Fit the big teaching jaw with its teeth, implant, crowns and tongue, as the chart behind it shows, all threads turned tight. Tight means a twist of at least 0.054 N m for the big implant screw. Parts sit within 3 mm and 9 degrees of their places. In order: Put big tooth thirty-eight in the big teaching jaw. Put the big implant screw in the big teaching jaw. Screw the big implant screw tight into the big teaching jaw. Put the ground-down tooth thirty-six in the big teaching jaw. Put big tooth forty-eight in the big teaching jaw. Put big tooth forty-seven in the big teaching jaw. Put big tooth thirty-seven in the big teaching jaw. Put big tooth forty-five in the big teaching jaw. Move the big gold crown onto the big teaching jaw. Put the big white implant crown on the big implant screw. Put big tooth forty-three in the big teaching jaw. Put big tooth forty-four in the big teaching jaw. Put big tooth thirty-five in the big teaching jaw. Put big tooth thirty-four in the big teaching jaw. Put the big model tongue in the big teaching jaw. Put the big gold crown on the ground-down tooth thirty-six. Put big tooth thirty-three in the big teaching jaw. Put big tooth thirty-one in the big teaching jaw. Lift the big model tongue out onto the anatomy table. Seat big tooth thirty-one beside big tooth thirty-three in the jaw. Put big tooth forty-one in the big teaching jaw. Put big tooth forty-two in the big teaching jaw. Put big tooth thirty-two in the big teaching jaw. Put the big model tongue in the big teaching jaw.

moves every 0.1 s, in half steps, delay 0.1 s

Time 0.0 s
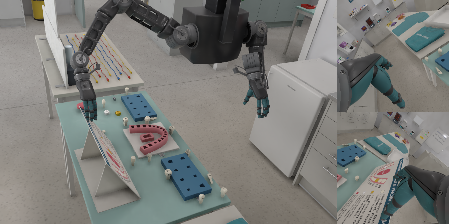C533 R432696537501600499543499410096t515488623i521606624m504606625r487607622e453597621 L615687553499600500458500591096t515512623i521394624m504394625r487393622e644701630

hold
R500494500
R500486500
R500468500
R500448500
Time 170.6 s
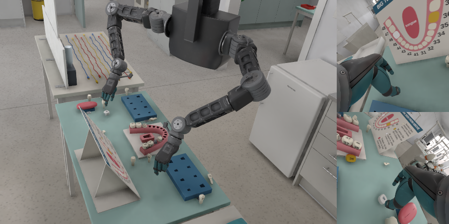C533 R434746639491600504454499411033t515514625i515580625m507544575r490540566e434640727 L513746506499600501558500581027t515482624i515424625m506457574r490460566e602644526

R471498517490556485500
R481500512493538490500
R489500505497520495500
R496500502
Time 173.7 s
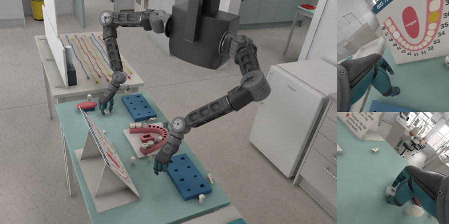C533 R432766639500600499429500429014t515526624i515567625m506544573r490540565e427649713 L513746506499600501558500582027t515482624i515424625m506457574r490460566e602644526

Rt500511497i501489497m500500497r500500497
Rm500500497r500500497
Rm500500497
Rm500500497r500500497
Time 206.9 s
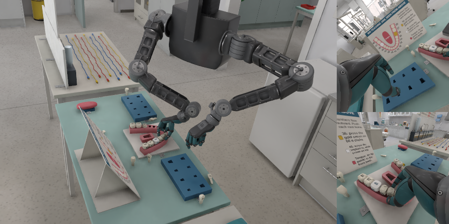C533 R516755577474588461419502559018t515524624i515570625m506543572r490540564e477683619 L550726529499600500591501541028t515483624i515423625m506457574r490460566e654639546

R510470511m500500502e498462474
R513458521r500500501e495450467
R506450535502510499500e491444469
R497452551504522498500t500493500i500506500e484448477
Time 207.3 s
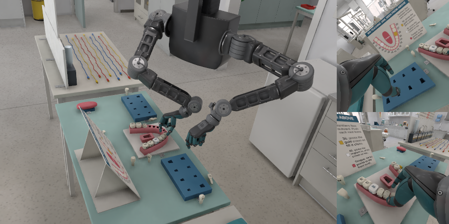C533 R518748580474588461420503559018t515524624i515570625m506543574r490540566e476677614 L550726529499600500591501541028t515483624i515423625m506457574r490460566e654639546

R481464565505538497500i500507500e470464493
R466480580508554494500e448492517
R448492598509570491500e422506541
R437502610509582487500e399518571
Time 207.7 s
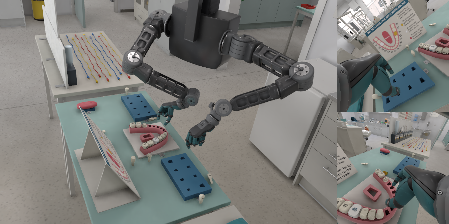C533 R513742596467590473442503581028t515517624i515577625m506543574r490540566e470669613 L550726529499600500591501541028t515483624i515423625m506457574r490460566e654639546

R431506616506588486500
R427506617506588486500
R429506617504586485500
R430506614499584485500
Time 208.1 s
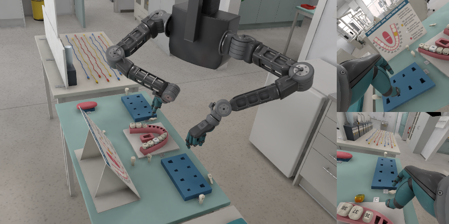C533 R498743621468595498500502600028t515517624i515577625m506543574r490540566e446673632 L550726529499600500591501541028t515483624i515423625m506457574r490460566e655639546

R432506610497580486500
R437506606497576486500
R440506604496574488500
R440504602493574490500
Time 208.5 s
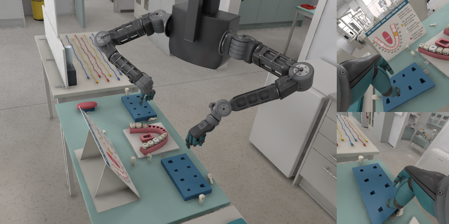C533 R485744644481598511555501583028t515517624i515577625m506543574r490540566e427668669 L550726529499600500591501541028t515483624i515423625m506457574r490460566e655639546

R438504603491572491500
R438504603489572492500
R437504606490574494500
R435504611488576495500
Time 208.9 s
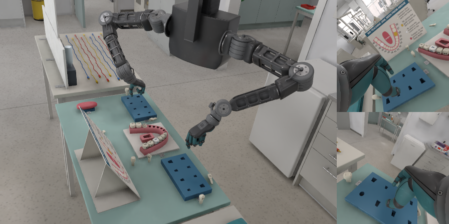C533 R473745665494599511590501543028t515517624i515577625m506543574r490540566e426651710 L550726529499600500591501541028t515483624i515423625m506457574r490460566e655639546

R435506616487578496500
R440504611486576498500e584408596
R444504598487568502500e576430571
R459504570490548503500e557460547
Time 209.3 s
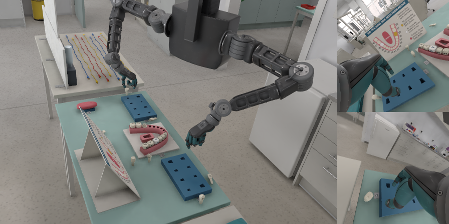C533 R458746690501600502598500482028t515517624i515577625m506543574r490540566e446626740 L550726529499600500591501541028t515483624i515423625m506457574r490460566e654639546

R475502544494530501500e531480522
R489502519497514499500e514492511
R496500506500504500500
R500500500
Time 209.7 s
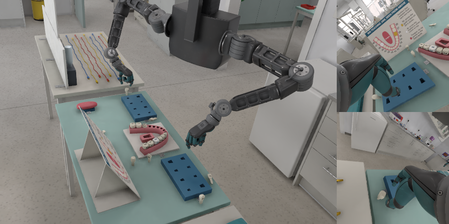C533 R454746696500600499595499469028t515517624i515577625m506543574r490540566e450623743 L550726529499600500591501541028t515483624i515423625m506457574r490460566e654639546

hold
R503502501
R504508504
R506518508500496500500t500504500i500496500
R507530510500494500500t500505500m500500499r500500499
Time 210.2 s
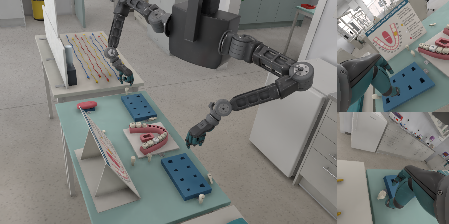C533 R455747697500600499595500469028t515517624i515577625m506543574r490540566e449624742 L550726529499600500591501541028t515483624i515423625m506457574r490460566e654639546

R508540512500494500500t500503500m500501500r500501500
R506544508t500504500i500497500
R502540504t500499500i500501500m500500501r500500501
R500528500t500504499i500496499m500500499r500500499
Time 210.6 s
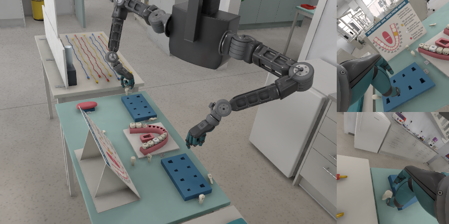C533 R456755699500600499596499472022t515521624i515573625m506544574r490541566e445627740 L550726529499600500591501541028t515483624i515423625m506457574r490460566e654639546

R501518502t500499500i499500500m500499500r500499500
R501510502
Ri500502501m500500501
hold
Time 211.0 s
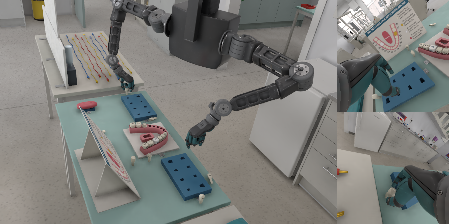C533 R456759699500600499596499472021t515522624i515572625m506543574r490540566e442630737 L550726529499600500591501541028t515483624i515423625m506457574r490460566e654639546

Rt500505500i500495500
hold
Ri500494500
Rt500504500i500495500
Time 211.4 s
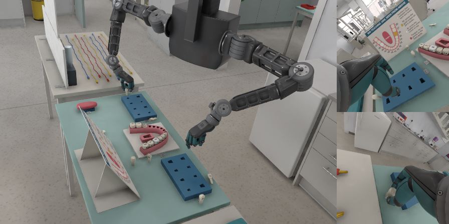C533 R456759699500600499596500472016t515526624i515569625m506543574r490540566e442630737 L550726529499600500591501541028t515483624i515423625m506457574r490460566e654639546

Ri500495500
Rt500504500i500494500
Rt500499500i500496500
Rt500504499i500495499m500500499
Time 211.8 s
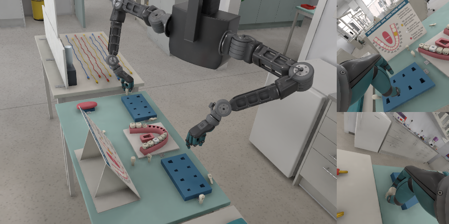C533 R456759699500600499596500472011t515527625i515564626m506543574r490540566e442630737 L550726529499600500591501541028t515483624i515423625m506457574r490460566e654639546

Rt501509498i501492497m500500497r500500498
Rt501513496i502490496r500500497
Rt501512497m500500497r500500497
Rt501513497i502489497m500500497r500500497
